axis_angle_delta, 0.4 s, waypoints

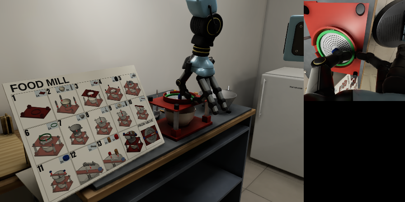R 457 -84 142, 15 -5 -99, -94 29 -16, 11, tips 0 -19 158, 30 122 159, 0 16 160, -30 123 158. Base. Camera 175 722 393, 47 -83 -29, -87 -50 0

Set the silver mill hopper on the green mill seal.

position: 0.0 -0.1 4.2; gripper: 1.0; thumb: 0.0 0.0 0.0; index: 0.0 0.2 -0.2; middle: 0.0 0.0 0.0; ring: 0.0 0.1 -0.2
base: 0.0 0.0 0.0
